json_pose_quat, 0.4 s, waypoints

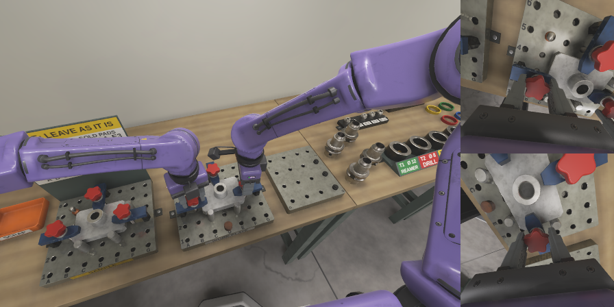R 438 -115 72, 0 0 -100, 100 -7 0, 41. L 417 43 73, 0 0 -100, 27 -96 0, 41. Base. Camera 128 -14 588, 64 -11 -76, -17 -99 0
{"right": {"position": [0.438, -0.115, 0.072], "rotation": [0.000, -0.731, -0.682, -0.001], "gripper": 0.041}, "left": {"position": [0.417, 0.043, 0.073], "rotation": [0.001, 0.991, 0.137, 0.002], "gripper": 0.041}, "base": [0.000, 0.000, 0.000]}

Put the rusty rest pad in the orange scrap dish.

{"right": {"position": [0.437, -0.114, 0.074], "rotation": [0.001, -0.738, -0.675, -0.001], "gripper": 0.054}, "left": {"position": [0.415, 0.043, 0.074], "rotation": [0.002, 0.992, 0.125, 0.002], "gripper": 0.054}}
